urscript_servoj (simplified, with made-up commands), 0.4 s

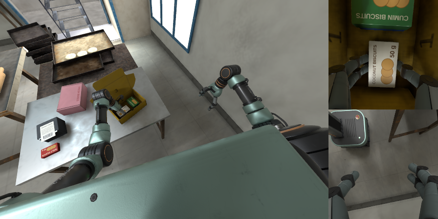R joints 7 44 97 58 -101 8, 443 -402 132, -1 23 -97, 100 0 -1, 100, tips 0 -59 146, 12 58 147, -12 58 147. L joints 28 -3 65 8 -86 31, 591 162 26, 11 -19 -97, -87 -50 0, 51, tips 0 34 145, 12 -35 147, -12 -35 147. Torso joints 791. Base. Camera 119 -20 736, 49 -14 -86, -28 -96 0
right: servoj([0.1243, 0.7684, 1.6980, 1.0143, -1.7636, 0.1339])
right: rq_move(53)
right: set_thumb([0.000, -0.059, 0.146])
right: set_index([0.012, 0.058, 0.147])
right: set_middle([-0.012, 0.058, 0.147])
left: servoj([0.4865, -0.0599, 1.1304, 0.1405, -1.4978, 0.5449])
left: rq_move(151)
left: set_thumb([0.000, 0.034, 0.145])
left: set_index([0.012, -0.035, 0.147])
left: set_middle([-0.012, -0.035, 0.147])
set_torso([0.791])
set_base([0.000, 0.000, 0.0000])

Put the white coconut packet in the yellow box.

right: rq_move(52)
right: set_thumb([0.000, -0.058, 0.146])
left: servoj([0.4850, -0.0600, 1.1229, 0.1399, -1.4875, 0.5432])
left: rq_move(131)
left: set_thumb([0.000, 0.039, 0.146])
left: set_index([0.012, -0.040, 0.147])
left: set_middle([-0.012, -0.040, 0.147])
